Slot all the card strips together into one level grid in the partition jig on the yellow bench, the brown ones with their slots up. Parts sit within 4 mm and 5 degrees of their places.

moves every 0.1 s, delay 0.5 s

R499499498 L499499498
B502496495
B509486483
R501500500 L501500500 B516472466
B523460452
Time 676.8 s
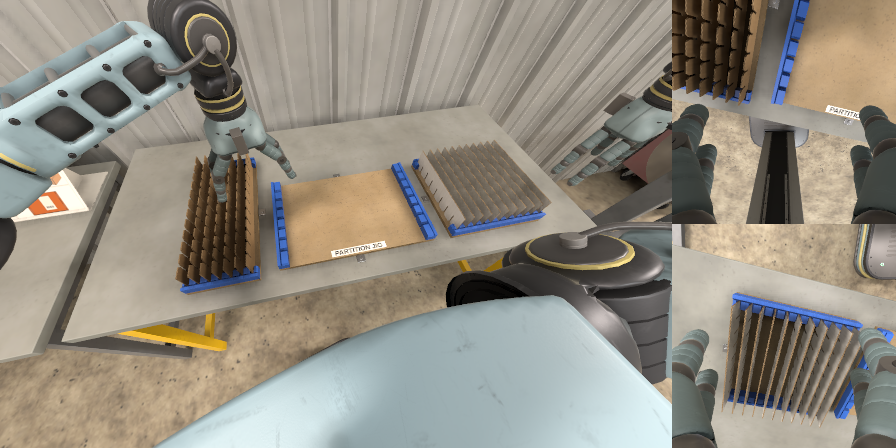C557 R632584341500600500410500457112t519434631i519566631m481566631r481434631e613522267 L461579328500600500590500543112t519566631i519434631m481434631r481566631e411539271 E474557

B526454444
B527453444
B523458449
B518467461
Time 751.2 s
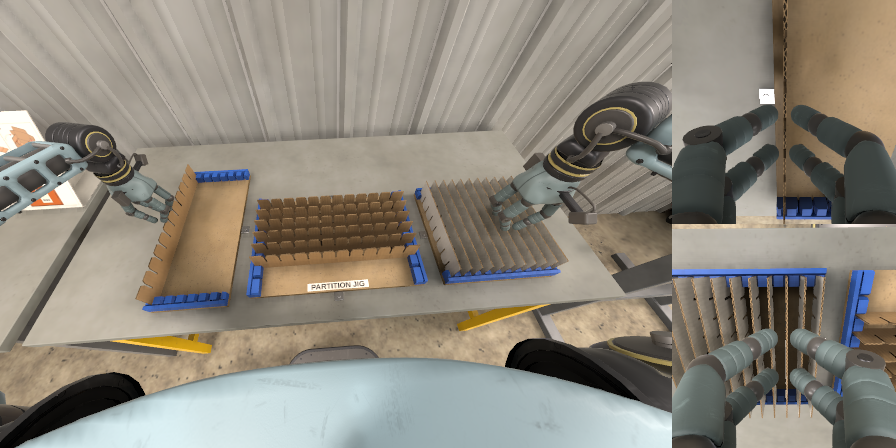C557 R588597316500600500400500493009t519488631i519513631m481513631r481487631e625541249 L383623340500600500600500507009t519513631i519488631m481488631r481512631e379555264 E496557

L500519498
L500516499t500496500i500504500m500504500r500495500
L500511499
L500506499i500505500m500504500r500495500
Lt500496500i500505500m500504500r500495500
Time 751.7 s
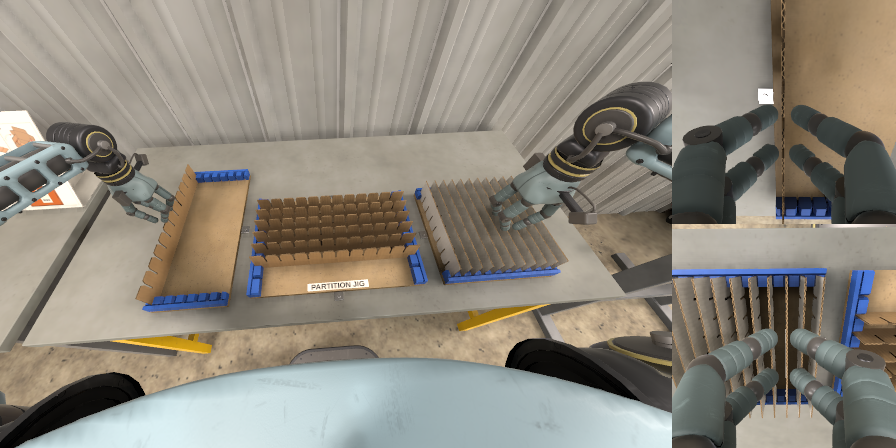C557 R588597316500600500400500493009t519488631i519513631m481513631r481487631e625541249 L384623340500600500600500507009t519513631i519488631m481488631r481512631e379555264 E496557

Lt500496500i500502500m500504500r500499500
Lt500498501i500499500m500499500
Lt500497498i500508496m500507496r500492496
Lt500493495i500515492m500514492r500484492
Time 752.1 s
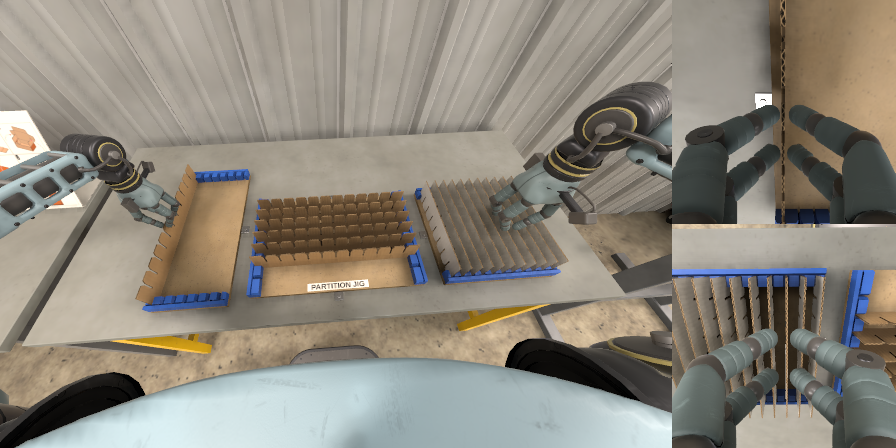C557 R588597316500600500400500493009t519488631i519513631m481513631r481487631e625541249 L384629340500600499600500507004t519510631i519490631m481490631r481510631e379557265 E496557

L500499499t500489493i500521489m500520489r500480489
L500492499t500490495i500519490m500518491
L501483499r500481490
L503469498501501500500i500518491
L508459497501503500500
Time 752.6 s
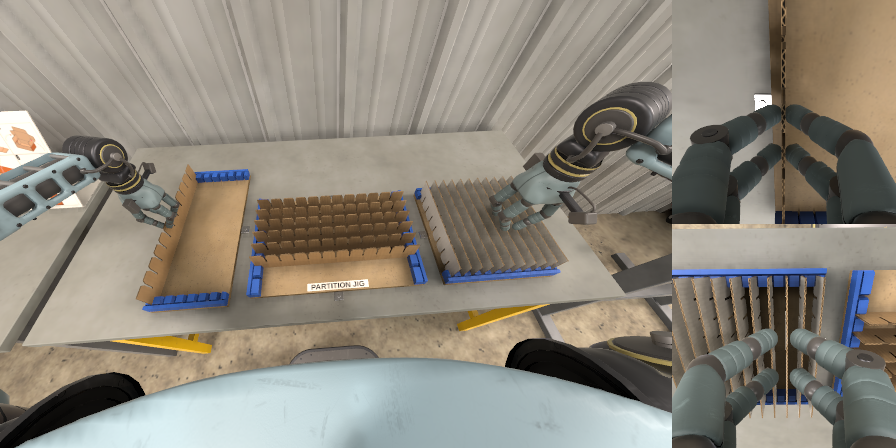C557 R588597316500600500400500493009t519488631i519513631m481513631r481487631e625541249 L384630340500600500600500507000t519508631i519491631m481491631r481508631e379557265 E496557

L520455493500508500500
L533458489499513500500
L547469485499518500500
L556481483500521500500e499493499
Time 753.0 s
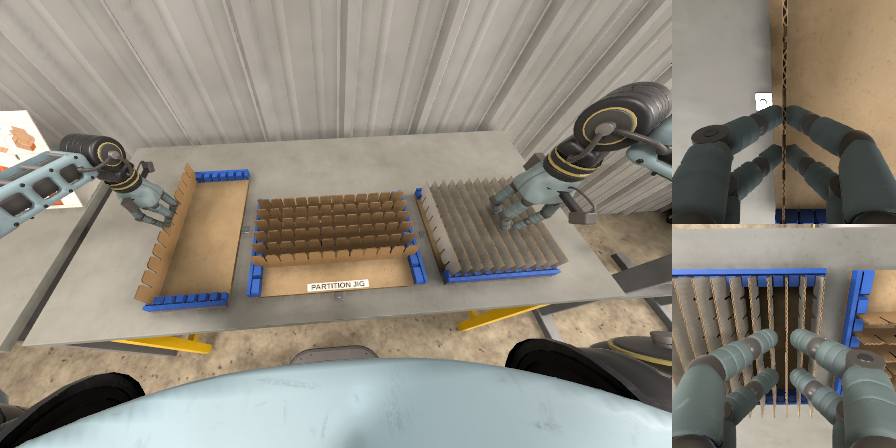C557 R588597316500600500400500493009t519488631i519513631m481513631r481487631e625541249 L384628339500600500600500507000t519507630i519493630m481493630r481507631e379556265 E496557

L562492481500524499500
L564497481499525499500
L565499481499525499500
L565500481499525500500
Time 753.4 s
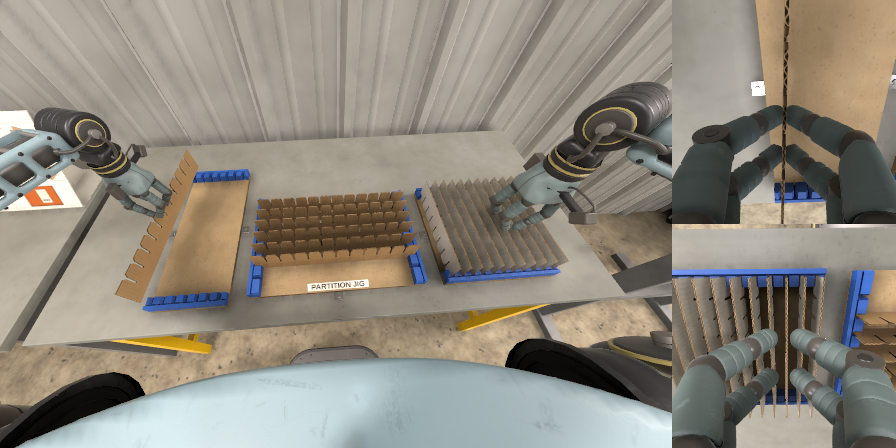C557 R588597316500600500400500493009t519488631i519513631m481513631r481487631e625541249 L389614338500600500600500499000t519507630i519494630m481493630r481507631e377553262 E496557

L565500480499525499500
L565501480499525499500
L564500480500525499500e517501527
L564500480500525499500e519500529
